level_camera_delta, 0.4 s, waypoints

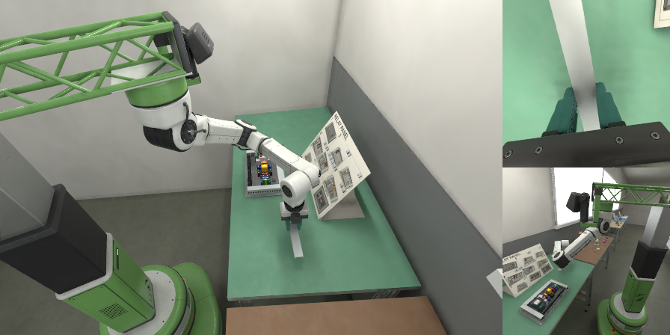R 92 803 523, 1 100 -1, 100 -1 4, 29. Base. Camera 877, -6 68 73, 100 9 0

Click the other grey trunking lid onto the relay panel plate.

R430484652499500500471 B500500500
